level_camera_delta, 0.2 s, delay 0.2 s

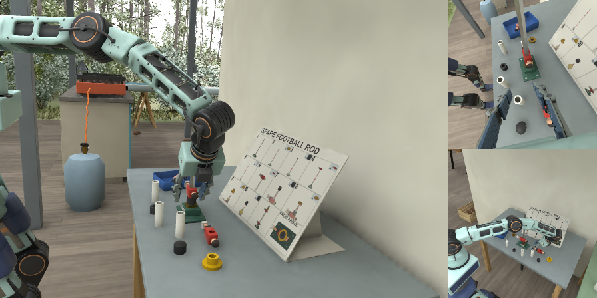R -67 330 843, -19 80 57, 95 0 32, 56. Base. Camera 453, 2 23 97, 100 -7 0

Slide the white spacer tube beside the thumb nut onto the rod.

R492533457500500500500 B500500500
